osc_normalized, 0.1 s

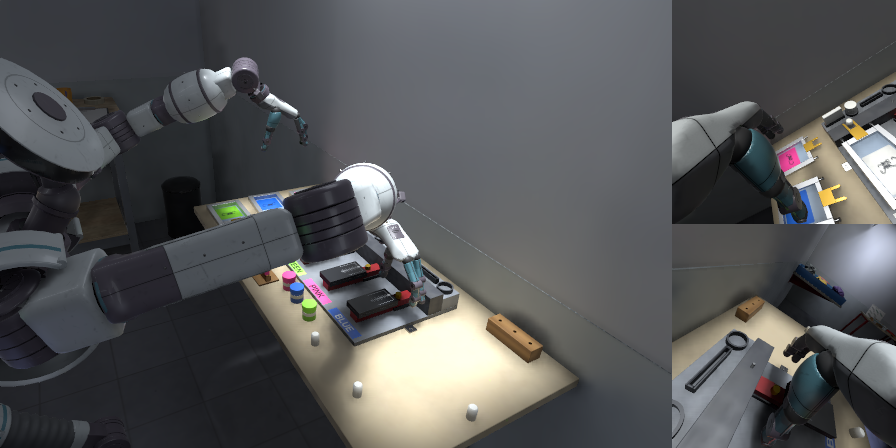R 849 -184 936, 0 -6 -100, -2 -100 6, 119, tips 21 -13 152, 34 130 153, 9 129 155. L 823 433 1124, 0 0 -100, -100 0 0, 119, tips 22 14 152, 30 -130 154, 6 -130 154. Base. Camera 189 -933 1616, 47 75 -46, 86 -51 4

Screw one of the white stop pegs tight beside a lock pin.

[-0.016, -0.002, 0.009, 0.000, 0.000, 0.014, -1.00, 0.000, 0.026, 0.004, 0.002, -0.021, 0.003, -0.002, -0.013, -0.003, 0.000, 0.000, 0.000, 0.000, 0.000, 0.000, -1.00, 0.000, 0.000, 0.000, 0.000, 0.000, 0.000, 0.000, 0.000, 0.000, 0.000, 0.000, 0.000]
